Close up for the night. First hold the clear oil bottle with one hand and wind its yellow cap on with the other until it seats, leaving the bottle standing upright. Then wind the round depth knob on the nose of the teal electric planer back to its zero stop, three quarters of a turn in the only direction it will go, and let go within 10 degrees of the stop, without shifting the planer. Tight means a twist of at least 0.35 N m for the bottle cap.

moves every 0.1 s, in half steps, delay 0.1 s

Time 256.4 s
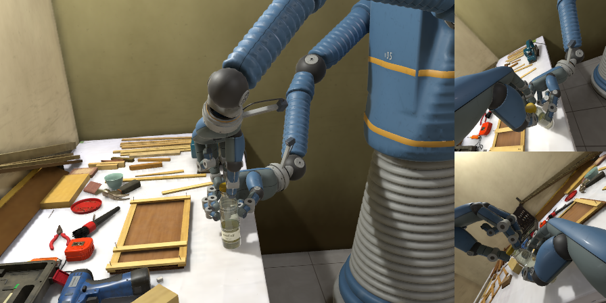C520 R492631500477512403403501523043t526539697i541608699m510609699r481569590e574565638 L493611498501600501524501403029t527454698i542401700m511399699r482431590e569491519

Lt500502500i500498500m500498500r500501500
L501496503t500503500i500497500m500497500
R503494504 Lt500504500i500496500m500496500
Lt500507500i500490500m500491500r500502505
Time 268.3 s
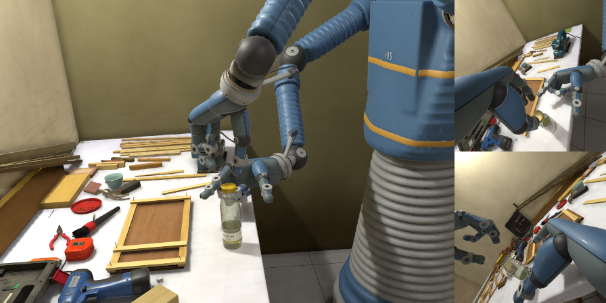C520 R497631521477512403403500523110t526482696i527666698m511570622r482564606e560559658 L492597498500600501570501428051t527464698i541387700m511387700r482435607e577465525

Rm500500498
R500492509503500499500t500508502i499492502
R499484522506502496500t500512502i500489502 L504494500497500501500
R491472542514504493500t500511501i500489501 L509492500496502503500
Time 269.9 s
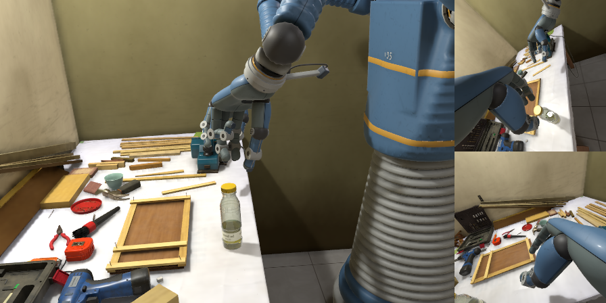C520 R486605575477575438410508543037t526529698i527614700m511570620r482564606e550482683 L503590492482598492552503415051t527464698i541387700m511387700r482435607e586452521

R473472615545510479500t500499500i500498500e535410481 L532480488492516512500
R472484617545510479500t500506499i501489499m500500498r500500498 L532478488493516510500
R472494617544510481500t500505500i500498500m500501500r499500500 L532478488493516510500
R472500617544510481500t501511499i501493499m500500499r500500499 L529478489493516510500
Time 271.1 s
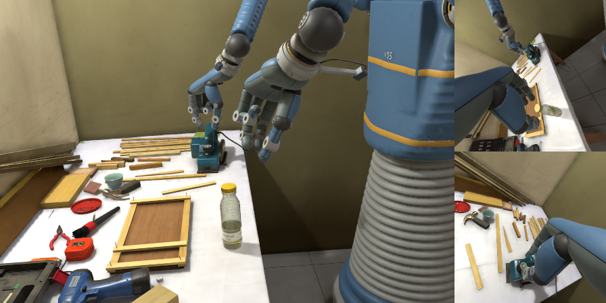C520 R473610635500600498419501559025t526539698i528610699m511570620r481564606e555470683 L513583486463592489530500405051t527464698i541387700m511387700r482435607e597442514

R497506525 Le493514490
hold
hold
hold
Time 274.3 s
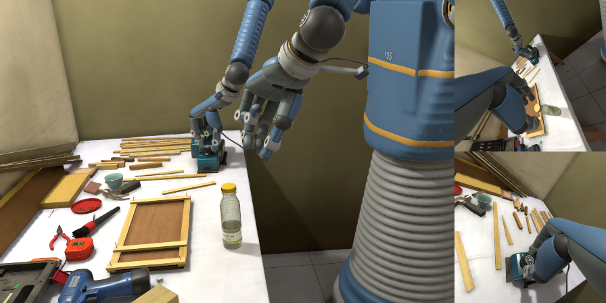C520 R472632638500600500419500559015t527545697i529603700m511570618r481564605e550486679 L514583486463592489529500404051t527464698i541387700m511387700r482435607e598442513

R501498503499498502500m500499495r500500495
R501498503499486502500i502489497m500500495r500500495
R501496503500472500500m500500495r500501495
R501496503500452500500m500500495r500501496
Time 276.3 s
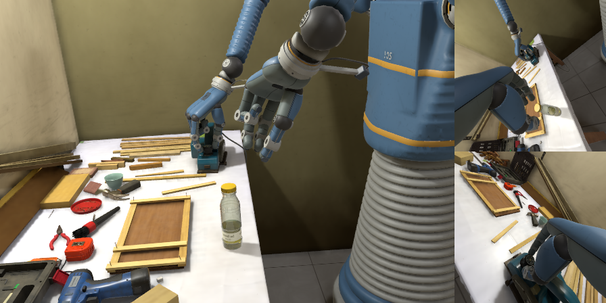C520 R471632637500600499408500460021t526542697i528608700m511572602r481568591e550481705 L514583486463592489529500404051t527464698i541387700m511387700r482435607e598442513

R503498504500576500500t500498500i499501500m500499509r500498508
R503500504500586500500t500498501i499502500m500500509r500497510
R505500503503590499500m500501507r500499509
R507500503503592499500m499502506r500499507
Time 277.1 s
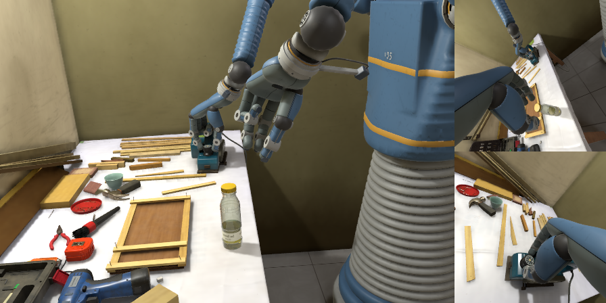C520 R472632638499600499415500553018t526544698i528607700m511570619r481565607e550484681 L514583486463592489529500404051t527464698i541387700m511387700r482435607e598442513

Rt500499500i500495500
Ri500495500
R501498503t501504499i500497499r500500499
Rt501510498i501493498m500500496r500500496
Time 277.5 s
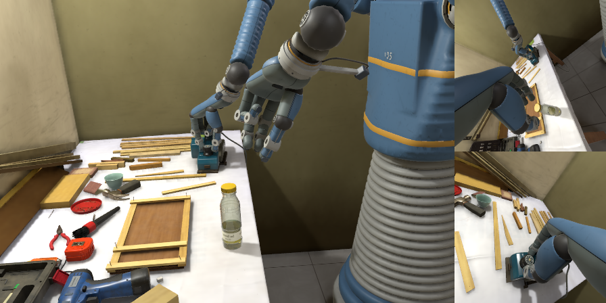C520 R472632638500600500419500559016t526545698i528603700m511570620r481565606e550485678 L514583486463592489529500404051t527464698i541387700m511387700r482435607e598442513

R502498501500498500500t502515497i502489497m500499495r500500495
R502496501500486500500i502489497m500499495r500500495
R501496503500472500500t501512497i501490497m500500495r500500495
R499496502497452501500t501510498i501491498m500500495r500501495
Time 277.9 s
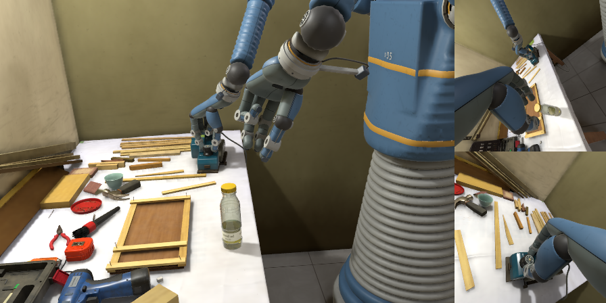C520 R472632638500600501416500554014t526547698i529603700m511570614r481565600e550484679 L514583486463592489529500404051t527464698i541387700m511387700r482435607e598442513

R499496502497438501500t501511498i501490498m500500495r500501496
R501496503497428501500t502512497i502488497m500500495r500501496
R501498503500426500500t502513497m500500495r500501496
R502498501498426499500m500500495r500501496
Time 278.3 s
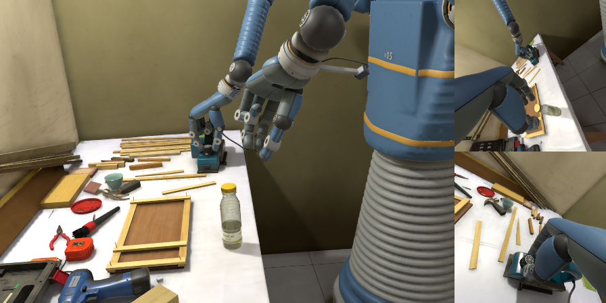C520 R472632638500600501401500511014t526546698i528603700m511570606r481567594e550480688 L514583486463592489529500404051t527464698i541387700m511387700r482435607e598442513

R502498501498426499500t501513497m500501496r500501496
R502498501497426501500
R504498502497428501500m500502497r500502498e495522564
R504498502497438501500
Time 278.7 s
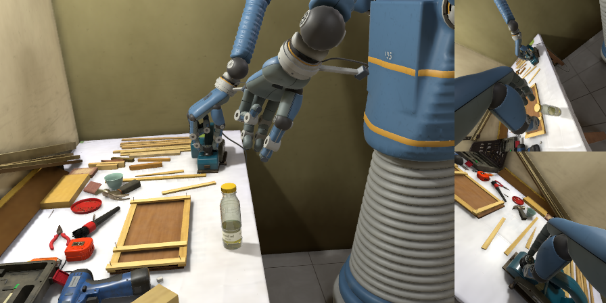C520 R471632638500600501404500471014t526547698i528603700m511571602r481568590e550480700 L514583486463592489529500404051t527464698i541387700m511387700r482435607e598442513

R504498502498452499500
R504498502498470499500
hold
hold
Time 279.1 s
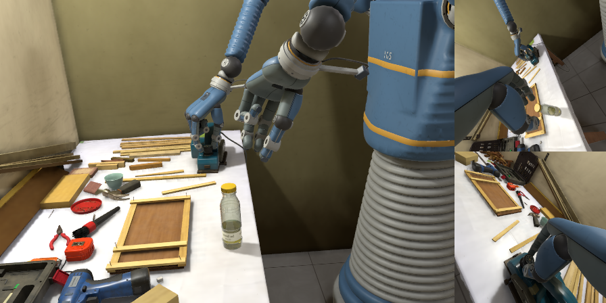C520 R471632638500600501413501450015t527547698i528603700m511572601r481569590e550481704 L514583486463592489529500404051t527464698i541387700m511387700r482435607e598442513

hold
hold
R504496502500500500500
hold
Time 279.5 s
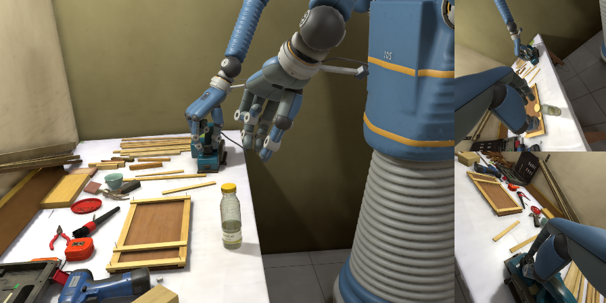C520 R471632638500600501413500450015t527547698i528603700m511572601r481569590e550481705 L514583486463592489529500404051t527464698i541387700m511387700r482435607e598442513

hold
hold
R504498502498504499500t499508498i501492498
R504498502497506501500t500501500i500499500
Rt500499500i500501500
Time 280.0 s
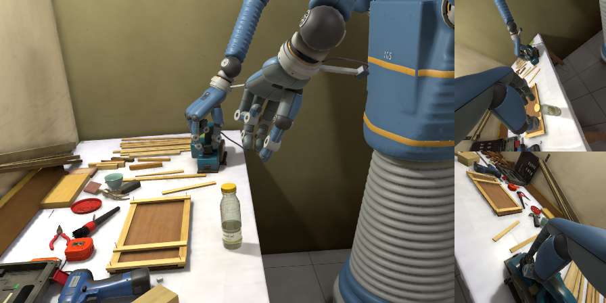C520 R471632638500600500412500452016t526546698i528604700m511572601r481569590e550481705 L514583486463592489529500404051t527464698i541387700m511387700r482435607e598442513

R504498502500506500500t501497500i500502500
R504498502500518500500t501496500i500503500
R504498502500536500500t500494500i499505500m500499503r500499502
R503498504500560500500m500499509r500498508
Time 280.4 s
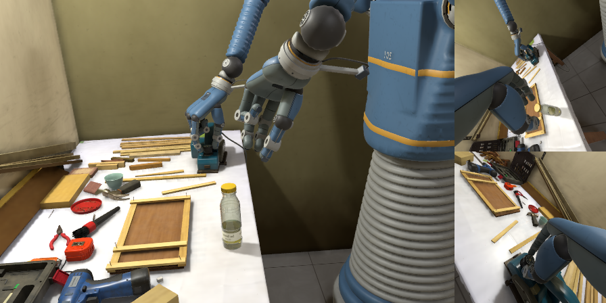C520 R472632637500600500408500460022t527542698i528608700m511572602r481569590e550481704 L514583486463592489529500404051t527464698i541387700m511387700r482435607e598442513

R503498504500576500500t500498500i500502500m500497512r500498508e497500417
R503498504500588500500m500500508r500499509
R505498504502590501500m499502506r500498508
R506498505503592499500m499502505r500498507
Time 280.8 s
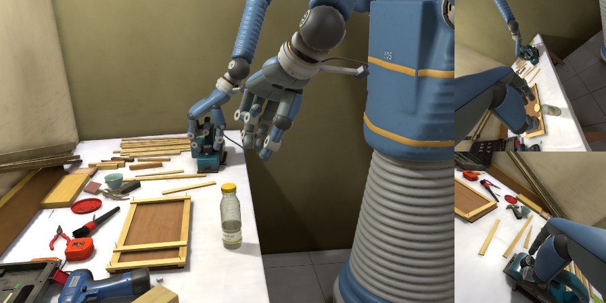C520 R471632637499600498401500514025t527540698i528610700m511571614r481565603e550480692 L514583486463592488529500404051t527464698i541387700m511387700r482435607e598442513

R507498503504588500500t500505500i500495500m500500507r500499505
R507498503504578500500t500506500i500494500m500499505
R508498502504560497500i500494500r500500501
R505498503503538499500t499500500i501494500
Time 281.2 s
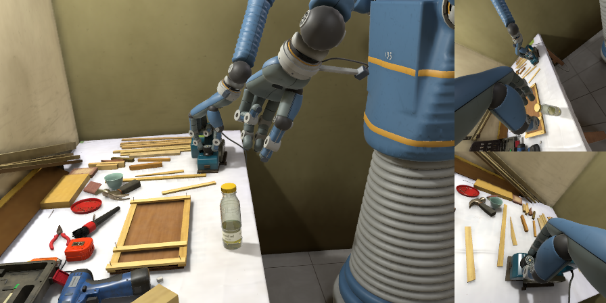C520 R472632638499600499415500553017t527544698i528605700m511570620r481565607e550483679 L514583486463592488529500404051t527464698i541387700m511387700r482435607e598442513

Rt500499500i501494500
Rt500502499i500498499
Rt500507498i500494498m500500498r500500498 L503496504
Rt501512498i501490497m500499495r500500495
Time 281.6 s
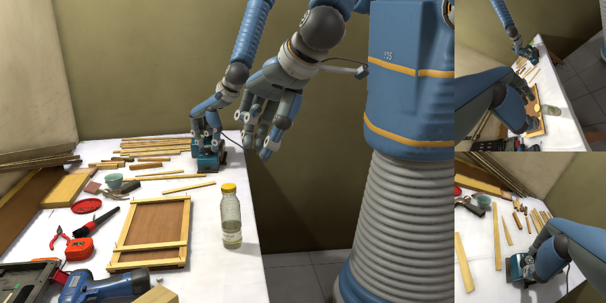C520 R472632638500600500420500559016t526545698i528603700m511570620r481565606e550484677 L514583486463592489529500404051t527464698i541387700m511387700r482435607e598442513

R503498504500498500500t501513497i502486496
R503496504500486500500m500499495r500500495
R503496504500472500500m500500495r500500495
R501496503500452500500i502487497m500500495
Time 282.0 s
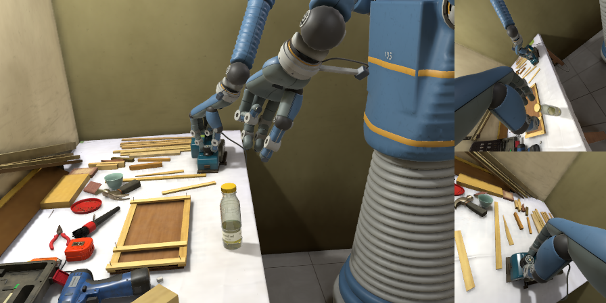C520 R472632638500600500416500554014t527546698i529602700m511569613r481565599e550483678 L514583486463592489529500404051t527464698i541387700m511387700r482435607e598442513

R501496503500438500500m500500495r500501496
R501496503498428499500m500500495r500501496
R501496503498426499500
R503496504498424499500m500500495r500501496
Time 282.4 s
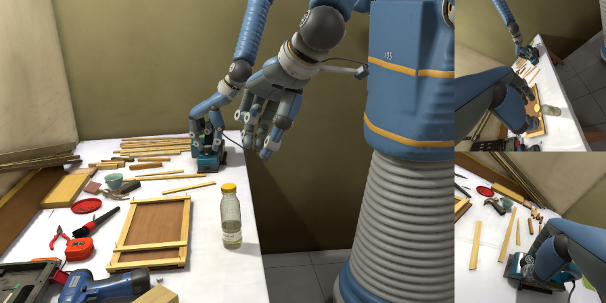C520 R472632638500600501401500511014t527546698i529602700m511570606r481566594e551479686 L514583486463592489529500404051t527464698i541387700m511387700r482435607e598442513

R504498502497424501500
R504498502497424501500m500501496r500502497e493518576
R504498502497428501500
R503498504498436499500t500512497m500502498r500502499
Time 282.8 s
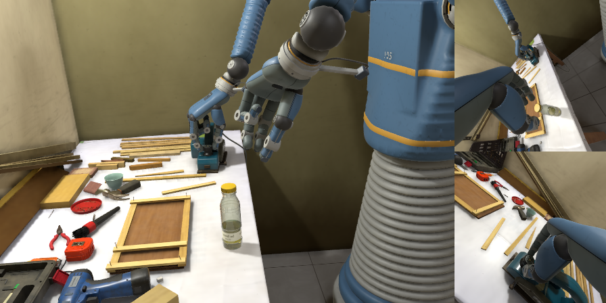C520 R471632638500600501404500472014t527546698i529602700m511571602r481568591e550479699 L514583486463592489529500404051t527464698i541387700m511387700r482435607e598442513

R505498504496450498500t499509498i501490497
Rt500503499i500497499m500500501r500499500
R505498503498492499500t500499500i500501500m500499501
Rt500497500i500501500
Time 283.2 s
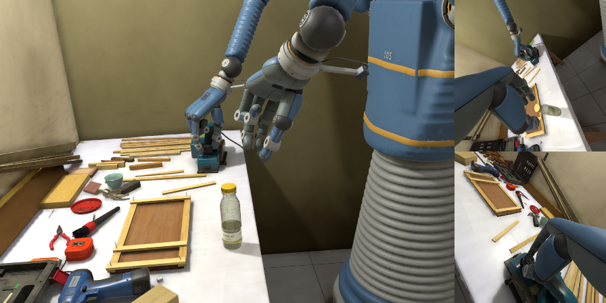C520 R472632637500600500412500452017t527545698i528605700m511571602r481568590e550481704 L514583486463592489529500404051t527464698i541387700m511387700r482435607e598442513

R504498502499506502500t500496500i500502500
R503498504499518502500t500495500i500503500
R503498504500536500500i500505499m500497505r500498507e496504465
R502496501498558499500m500498511r500497510
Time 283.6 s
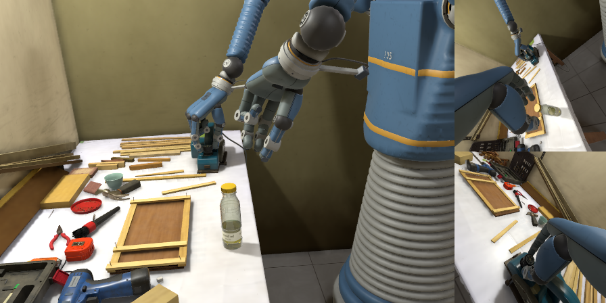C520 R472632638500600500408500461022t527541698i528608700m511570603r481567592e550481704 L514583486463592489529500404051t527464698i541387700m511387700r482435607e598442513

R502496501500576500500m500498512r500497510
R503498504502586501500i499500500m500501510r500499508
R505498504502590501500m500500504r500500506
R505498504503590499500m500501503
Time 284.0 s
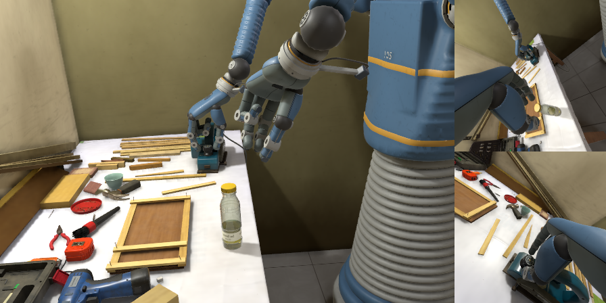C520 R471632637500600498400500508023t527540698i527611699m511568616r481564604e550480691 L514583486463592488529500404051t527464698i541387700m511387700r482435607e598442513

R505496503503588499500t500503500i500498500m499502503
R506496501503576499500i500497500r500500501
R507498499503560499500t499504500
R506498501503538499500t499503500i500497500m500500501
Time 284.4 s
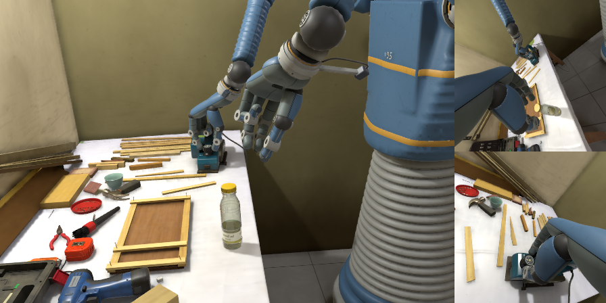C520 R472632638500600499415500553020t527543698i528609699m510570619r481564606e550483679 L514583486463592488529500404051t527464698i541387700m511387700r482435607e598442513

Ri500497500
Rt500498500i500497500
Ri500497500
Ri500496500
R501498503500496500500i501496500
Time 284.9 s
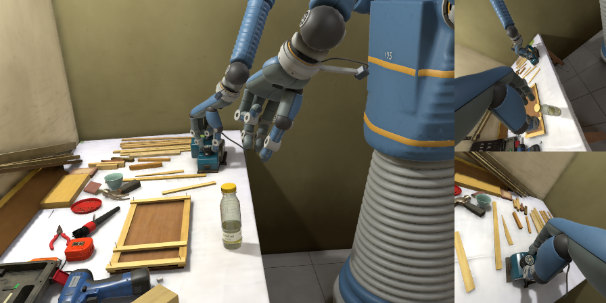C520 R472632638500600500420500559019t526542698i528605700m511570619r481564606e550484676 L514583486463592489529500404051t527464698i541387700m511387700r482435607e598442513

R501498503500486500500i501496500
R501498503500470500500t501502500i501499500m499500500
R501496503500452500500t501506499i501496499m499500497r500501497
R502496501499438502500t501510498i501491497m500499495r500500495
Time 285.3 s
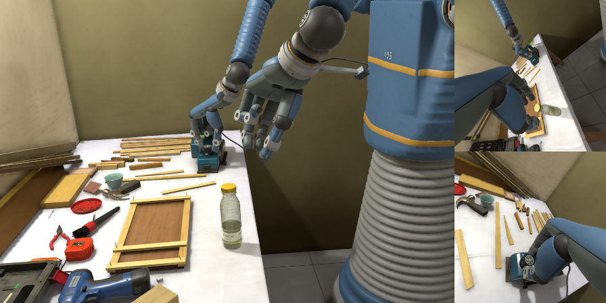C520 R472633638500600501414500550018t526543698i529603700m510570619r481564606e551482679 L514583486463592489529500404051t527464698i541387700m511387700r482435607e598442513

R502496501497430501500t501511498i501489497m500499495r500500495
R504496502498426499500t500511498i501489497m501500495r500500495
R504496502498424499500m501500495r500501495
R504496502498424499500m501500495r500501495
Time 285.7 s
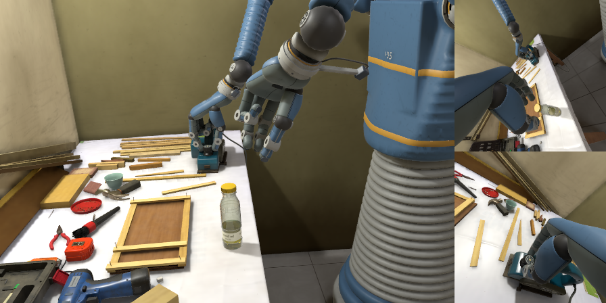C520 R472633638500600501401500511014t527546697i529602699m511569613r481565600e551479688 L514583486463592489529500404051t527464698i541387700m511387700r482435607e598442513

R504496502497426501500m500500495r500501496
R504496502497428501500m500500495r500501496
R505496504496438500500m500500495r500501496
R505496504496450498500
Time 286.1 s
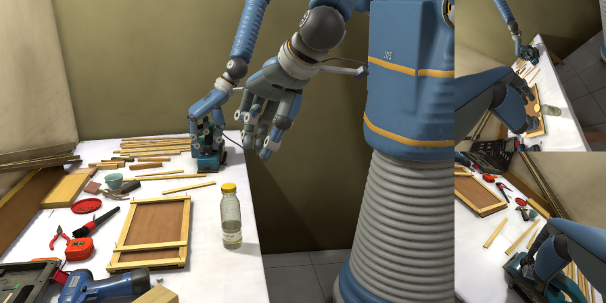C520 R471633637500600501406500467014t527546697i529602699m511570606r481566594e550480700 L514583486463592489529500404051t527464698i541387700m511387700r482435607e598442513

R505496504498470499500m500501497r500502497
R505496504498486499500
Rm500502498
R504496502
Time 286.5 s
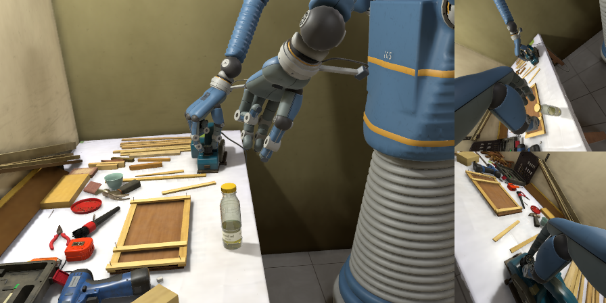C520 R472632638500600500413500450014t527547697i528603699m511571602r481568590e550481704 L514583486463592489529500404051t527464698i541387700m511387700r482435607e598442513

hold
hold
R504496502500500500500
hold
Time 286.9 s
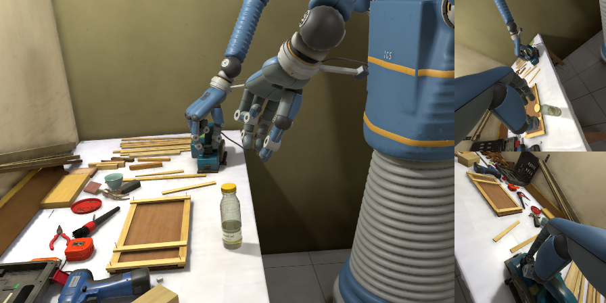C520 R472632637500600500413500450015t527547697i528603699m511572601r481569590e550481704 L514583486463592489529500404051t527464698i541387700m511387700r482435607e598442513

hold
R503496504
Rt499505499i501492499
R503496504500504500500t500501500i500499500
R503496504500506500500t500499500i500501500
Rt500498500i500502500
R503498504500510500500t500496500i500503500
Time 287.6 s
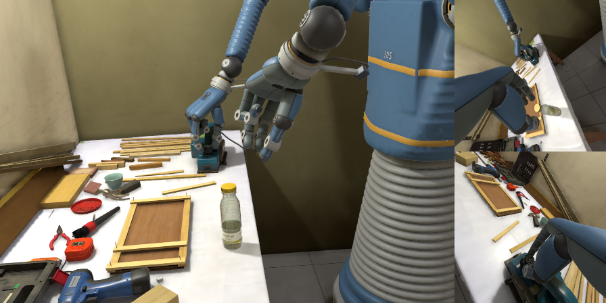C520 R472632638500600500412500452018t527545698i528606700m511572601r481569590e550480704 L514583486463592489529500404051t527464698i541387700m511387700r482435607e598442513

R503498504500526500500
R504498502500550500500
R504496502500574500500t500498500i499502500m500499507r500498506e500494410
R504496502500592500500m500499509r500498508
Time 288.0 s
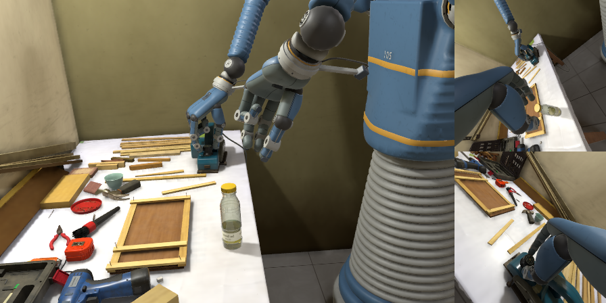C520 R471632637500600499403500475022t526542698i528608700m511571603r481568592e550479698 L514583486463592488529500404051t527464698i541387700m511387700r482435607e598442513

R503498504502602501500m500500509r500498508
R507500503503600499500t500504500i501494500m499500512r500498511
R507500503504586500500i501494500
R510498502504564500500i501494500
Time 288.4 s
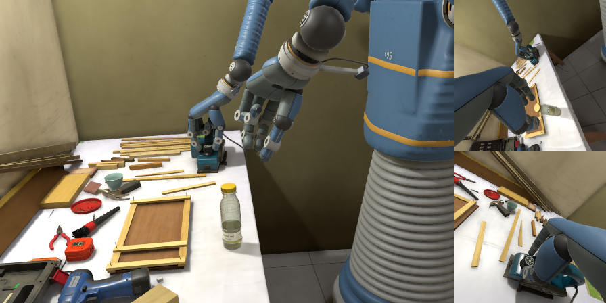C520 R471632638500600498406500533019t526543698i528605700m511570618r481565605e552479680 L514583486463592489529500404051t527464698i541387700m511387700r482435607e598442513

R505498503504536500500t500498500i500494500m500500502
Ri500498500
R504498502t500503500i500495499m500500499r500500499
Rt501510498i501492497m500500495r500500496
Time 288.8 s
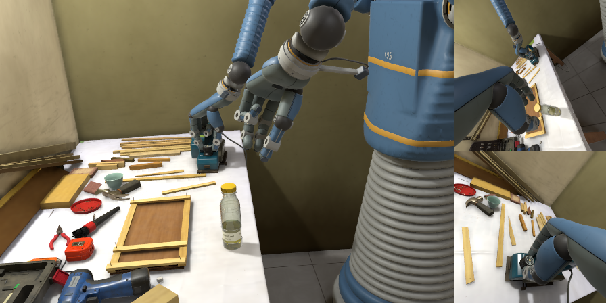C520 R472632638500600500412500548018t526542698i529602700m511570619r481565606e552480675 L514583486463592489529500404051t527464698i541387700m511387700r482435607e598442513

Rt502514497i502488496m500499495r500500495
R504498502500494500500t501511497m500499495r500500495
R504496502500484500500t501511498i502487497m500500495r500500495
R502496501498470499500m500500495r500501495
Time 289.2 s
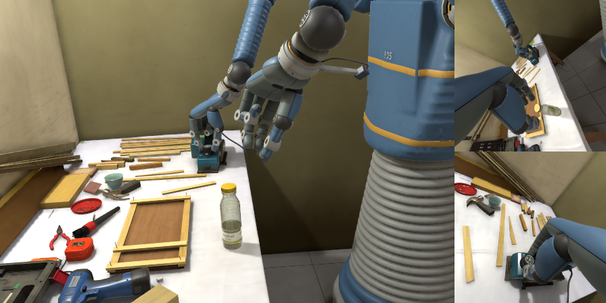C520 R472633638500600501410500543014t527546697i529602700m511570612r481565599e552480675 L514583486463592489529500404051t527464698i541387700m511387700r482435607e598442513

R502496501498456499500m500500495r500501496
R501496503498448499500m500500495r500501496
R504496502498452499500m500500495r500501496
R504498502497458501500m500500495r500501496
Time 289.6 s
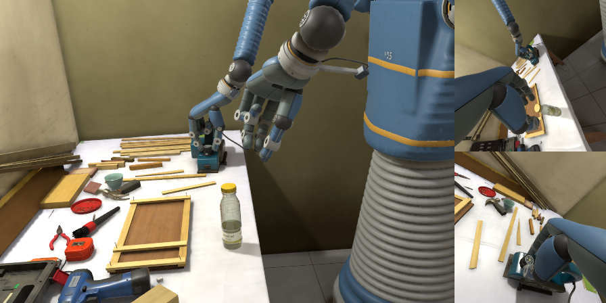C520 R472632638500600500402500519015t527545698i529602700m511570606r481566594e552477682 L514583486463592489529500404051t527464698i541387700m511387700r482435607e598442513

R504498502497462501500
R504498502499462502500m500502497r500502498
R504498502500462500500
R504498502498462499500
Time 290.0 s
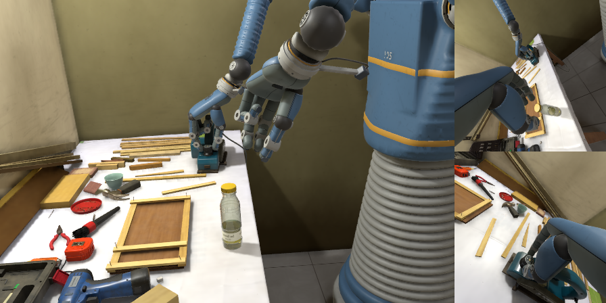C520 R471632638500600501400500495015t527546698i529602700m511572602r481568591e551477689 L514583486463592489529500404051t527464698i541387700m511387700r482435607e598442513

R504498502498462499500
R504498502498460499500
R504498502498460499500
R505498503498466499500t496511497r500501499
